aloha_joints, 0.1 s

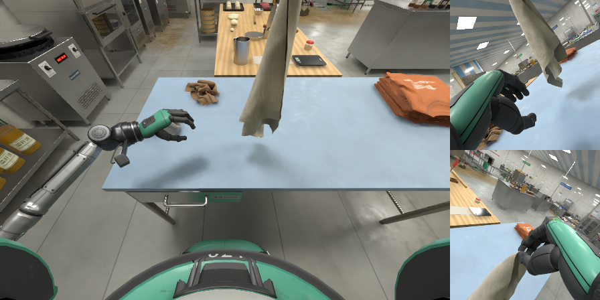R joints 150 20 -109 97 80 -111 114, 489 -115 1309, 38 -25 -89, 50 -75 43, 0, tips 17 46 121, 21 58 125, 4 55 124, -13 53 122, -27 56 109. L joints 8 48 -13 111 116 -40 -64, 467 128 956, 29 -64 -71, -40 59 -70, 36, tips 16 -23 124, 21 -73 125, 4 -74 125, -12 -75 122, -28 -77 109. Torso joints 278. Base. Head 0 48. Camera 117 0 1324, 60 0 -80, 0 -100 0
[0.133, 0.846, -0.224, 1.939, 2.022, -0.700, -1.109, 0.37, 0.016, -0.023, 0.124, 0.021, -0.073, 0.125, 0.004, -0.074, 0.125, -0.012, -0.075, 0.122, -0.028, -0.077, 0.109, 2.615, 0.343, -1.910, 1.699, 1.404, -1.938, 1.990, 0.00, 0.017, 0.046, 0.121, 0.021, 0.058, 0.125, 0.004, 0.055, 0.124, -0.013, 0.053, 0.122, -0.027, 0.056, 0.109, 0.278, 0.000, 0.000, 0.000, 0.000, 0.838]

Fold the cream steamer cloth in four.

[0.052, 0.855, -0.193, 1.998, 2.023, -0.611, -1.061, 0.40, 0.015, -0.020, 0.125, 0.021, -0.075, 0.126, 0.004, -0.074, 0.126, -0.012, -0.075, 0.122, -0.027, -0.077, 0.109, 2.636, 0.315, -1.939, 1.689, 1.420, -1.919, 1.998, 0.00, 0.017, 0.051, 0.119, 0.021, 0.051, 0.122, 0.004, 0.054, 0.123, -0.013, 0.054, 0.122, -0.027, 0.056, 0.109, 0.278, 0.000, 0.000, 0.000, -0.001, 0.837]
